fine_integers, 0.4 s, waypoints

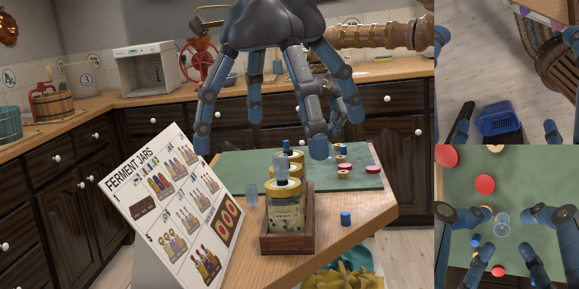R 323 -493 124, 0 1 -100, 52 -85 -1, 65, tips 0 -44 179, 40 0 179, 0 41 179, -40 0 179. L 711 192 345, 0 0 -100, 0 -100 0, 195, tips 0 110 179, 110 0 179, 0 -110 179, -110 0 179. Base. Camera 912 736 491, -19 -94 -26, -96 24 -14
32316,-49258,12399,-30136,-8514,-103,6504,0,-4394,17915,4026,16,17918,28,4070,17946,-3991,8,17918,71135,19160,34481,-31405,-2,33,19540,0,10976,17882,10985,-1,17878,0,-10984,17878,-10984,1,17878,0,0,0

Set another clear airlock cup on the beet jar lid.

30982,-51069,10505,-30215,-8504,-39,5396,0,-3874,17899,3391,16,17723,28,3298,17752,-3371,8,17726,71135,19136,34479,-31405,-1,19,19540,0,10977,17882,10985,0,17878,0,-10985,17878,-10984,1,17878,-4,-4,-3
